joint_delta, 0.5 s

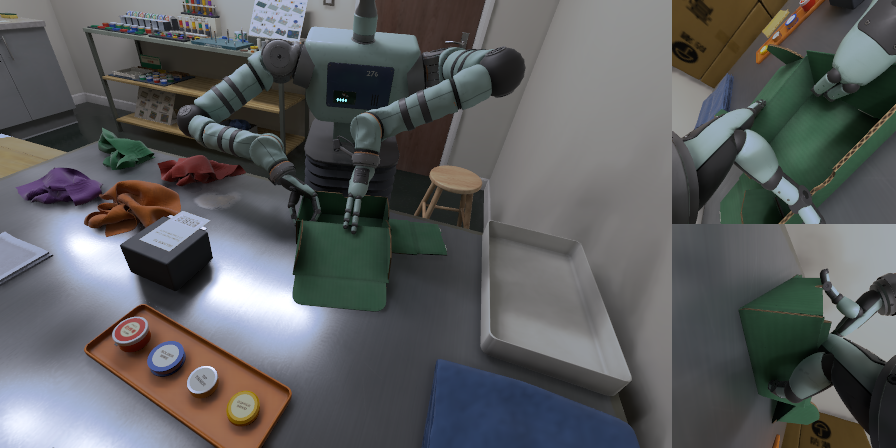R joints 39 57 -45 123 47 -43 -18, 494 -110 33, 72 4 -69, 2 100 8, 17, tips 12 26 104, 18 58 105, 4 55 106. L joints 110 37 -104 115 78 -78 131, 460 10 51, -9 0 -100, -99 8 9, 81, tips 13 32 89, 24 -127 72, 4 -136 75. Torso joints 191. Base. Camera 1133 -25 509, -80 -1 -59, -6 100 7

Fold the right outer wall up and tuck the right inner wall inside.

R492501501497488516487483t505525489i500484495m500487494 L494497501482527517466499t500500500i498509512m499510514 T499 B500500500
